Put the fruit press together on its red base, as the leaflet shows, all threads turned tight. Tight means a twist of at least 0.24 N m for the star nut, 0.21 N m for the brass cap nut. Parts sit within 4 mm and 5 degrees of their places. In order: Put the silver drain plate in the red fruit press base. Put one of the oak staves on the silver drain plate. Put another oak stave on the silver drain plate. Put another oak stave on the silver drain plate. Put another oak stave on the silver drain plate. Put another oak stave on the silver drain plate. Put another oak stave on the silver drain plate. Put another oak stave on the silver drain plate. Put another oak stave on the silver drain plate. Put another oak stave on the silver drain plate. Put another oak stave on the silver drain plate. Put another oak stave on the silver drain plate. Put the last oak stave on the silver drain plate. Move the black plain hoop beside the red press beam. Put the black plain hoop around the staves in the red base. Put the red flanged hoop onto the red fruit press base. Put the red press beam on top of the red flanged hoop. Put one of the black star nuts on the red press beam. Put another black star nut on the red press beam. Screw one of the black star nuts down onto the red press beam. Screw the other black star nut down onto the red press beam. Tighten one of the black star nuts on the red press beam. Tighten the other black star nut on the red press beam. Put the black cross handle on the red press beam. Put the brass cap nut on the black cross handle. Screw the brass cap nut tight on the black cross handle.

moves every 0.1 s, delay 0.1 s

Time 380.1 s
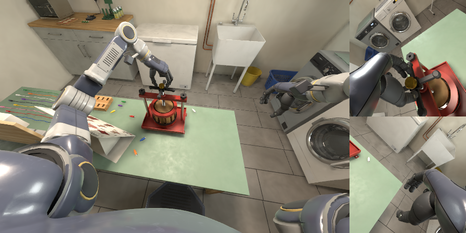C554 R590584323500600499497501600051t515514625i523580626m507580626r490540566l478539560e625583248 L484595369500600500400500506038t515480625i524426625m506426625r490460565l478461559e417574317

L494485496500495500500
L487473492500489500500
L475473485500479500500
L465479479500469500500e461500473
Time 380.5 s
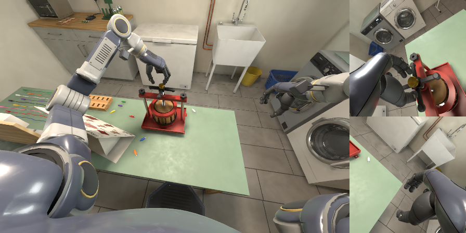C554 R590584323500600499497501600051t515514625i523580626m507580626r490540566l478539560e625583248 L480588367500600500400500494038t515480625i524426625m506426625r490460566l478461560e413572316

L460484477500465500500e459500467
L460488477499465500500e463499465
L462494478499465500500
L463499478499465500500
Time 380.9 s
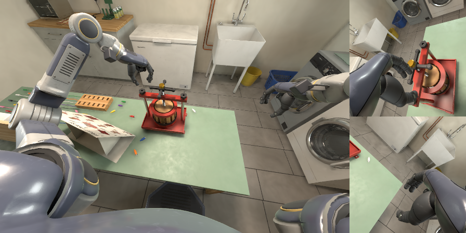C554 R590584323500600499497501600051t515514625i523580626m507580626r490540566l478539560e625583249 L464581358500600500417500445038t515480625i524426625m506426625r490460566l478461560e397572302

L462503478499466500500
L463506479499467500500
L469507482500472500500e485502469
L476505486500478500500
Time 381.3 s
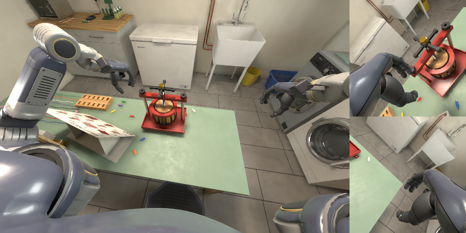C554 R590584323500600499497501600051t515514625i523580626m507580626r490540566l478539560e625583249 L448583349501600500454500411038t515480625i524426625m506427625r490460566l478461560e386575286

L487502492499488500500
L497501497
L501500499500500501500
hold
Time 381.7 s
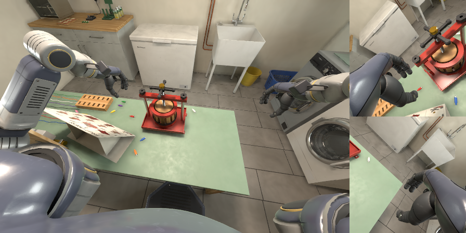C554 R590585324500600499497501600051t515514625i523580626m507580626r490540566l478539560e625583249 L443585346501600499469499405038t515480625i524426625m506427625r490460566l478461560e383575279

hold
hold
hold
hold
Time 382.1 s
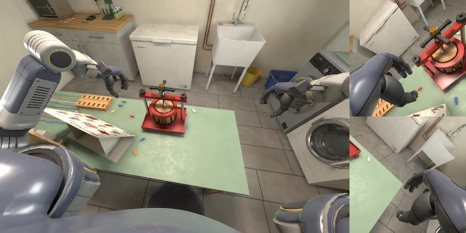C554 R590585323500600499497501600051t515514625i523580626m507580626r490540566l478539560e625583249 L443585346500600499468500405038t515480625i524426625m506427625r490460566l478461560e383575279

hold
hold
hold
hold
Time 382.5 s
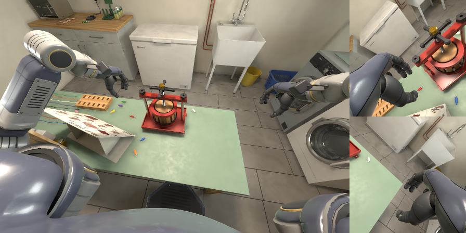C554 R590585323500600499497501600051t515514625i523580626m507580626r490540566l478539560e625583249 L443585346500600499468499405038t515480625i524426625m506427625r490460566l478461560e383575279

hold
hold
hold
hold
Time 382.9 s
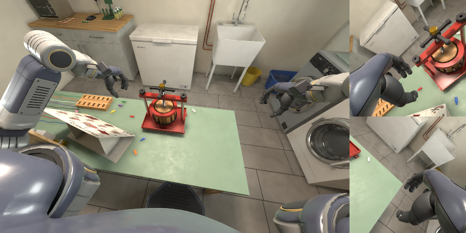C554 R590585323500600499497501600051t515514625i523580626m507580626r490540566l478539560e625583249 L443585346500600499468499405038t515480625i524426625m506427625r490460566l478461560e383575279

done
